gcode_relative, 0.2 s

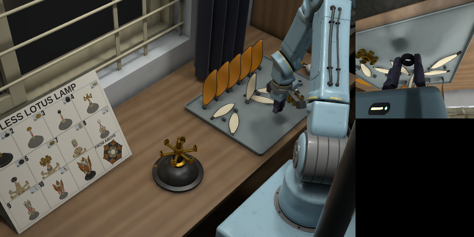R 370 -334 87, 0 0 -100, -1 100 0, 27. Base. Camera -205 781 1139, 50 -54 -67, -73 -69 2

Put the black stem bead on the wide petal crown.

G91 G1 X24.7 Y46.2 Z18.9 A0.0 B0.0 C0.0 S0.0
